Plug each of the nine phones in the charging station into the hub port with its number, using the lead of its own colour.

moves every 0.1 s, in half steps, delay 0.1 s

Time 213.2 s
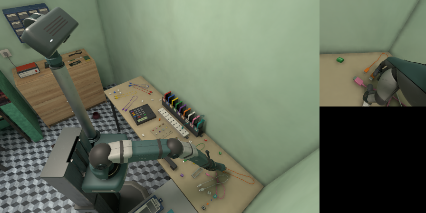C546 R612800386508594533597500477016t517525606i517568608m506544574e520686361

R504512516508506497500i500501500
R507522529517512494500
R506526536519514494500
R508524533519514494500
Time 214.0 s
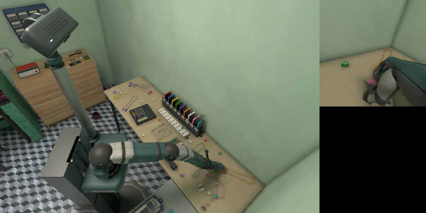C546 R614808395517587547594500465016t517525606i517569608m506544574e517700364

R486510505500498500500
R486508503
R490502503
R496500500
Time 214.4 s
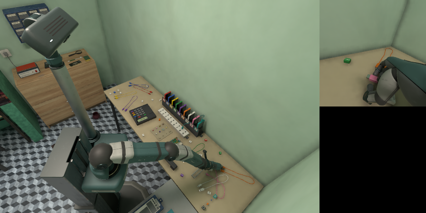C546 R611810396517587547594500466016t517525606i517569608m506544574e517701364

R500500500
hold
hold
hold
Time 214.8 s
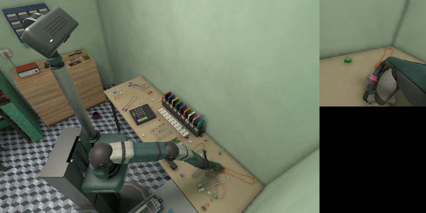C546 R611810397517587547594500466016t517525606i517569608m506544574e517700365

hold
R500504500t500505500i500495500
R500508500
R498510500i501495500
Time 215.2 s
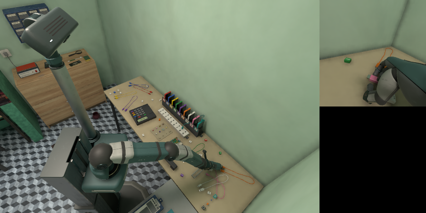C546 R611810397517587547594500466013t518527606i517567608m506544574e517701365

Ri501495500
hold
Rt499502500i500495500
Rt499503500i499501500
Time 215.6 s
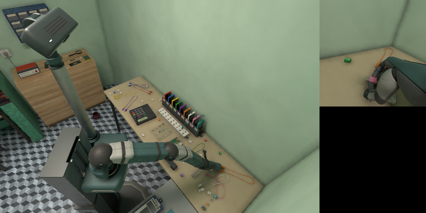C546 R611810397517587547594500466008t518530606i518562608m506543574e517701364

hold
Rt499500500i500500501
Rt500504498i501493498m500500499
Rt501511495i503487494m500500497
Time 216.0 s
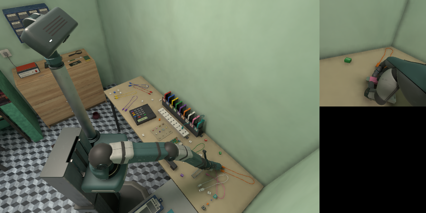C546 R611810397517587547594500466005t518532606i518561607m507543573e517701364

R498508500t501516492i503484491
Rm500500497
Rt501516492i502484491m500500497
Rm500500497
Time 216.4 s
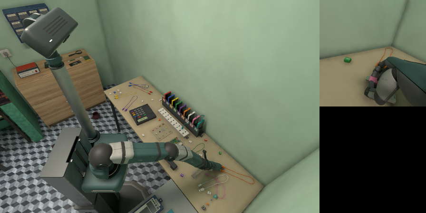C546 R611810397517587547594500466004t519533605i520560607m507544570e517702364

Rm500500497
hold
Rm500500497
hold
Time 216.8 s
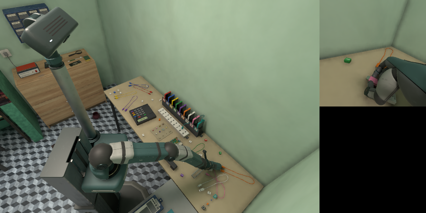C546 R611810397517587547594500466003t520533606i518559607m507544566e517702364

Rm500500497
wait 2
Rm500501499
R498506498502502500500
R507506491510510497500
R514504484517516494500
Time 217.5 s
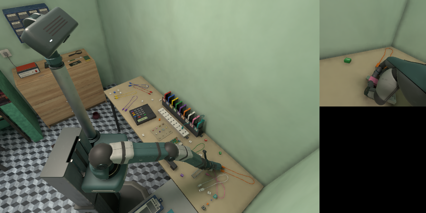C546 R611810397518586547594500466004t520533606i518559607m507544563e517702364

R510504485523520492500t499517490i503485492
R503504488527520489500
R497498492521516490500
R497490494513508493500
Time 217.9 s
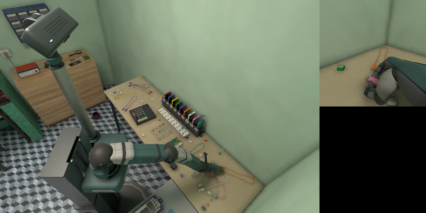C546 R614810394530576557588500453004t519533607i519559607m507545563e516705363

R500482498506504497500
R498480500t500513492i502488493m500501499
R498488500t499509495i501491496
R500496500t499507496i501493497
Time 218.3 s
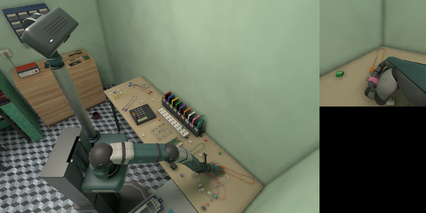C546 R614806393535572560586500450004t519533606i519559608m507545562e517700363

Ri501493496
hold
hold
hold
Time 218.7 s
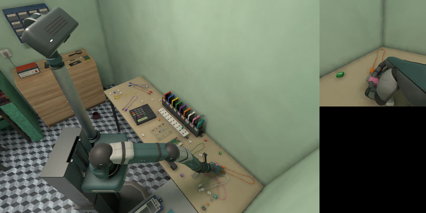C546 R614806393535572560586500450005t518533606i519560608m507546562e517700363

hold
R500476504t500508495i501491495m500500501
R501450506t501510494i502490494
R499432508500498500500t501511493i502488493
R493428513498496500500t501510494i502489494
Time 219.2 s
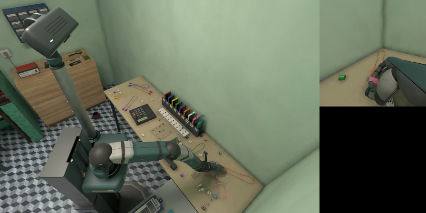C546 R614801394535572560587500450005t518533606i518560608m507546563e519694363

R488424515t501512493i503488493
R484420516498496502500t501514492i503486492
R478420516496494502500t501516491i503484490
R472424519496494502500t502518489i502482488
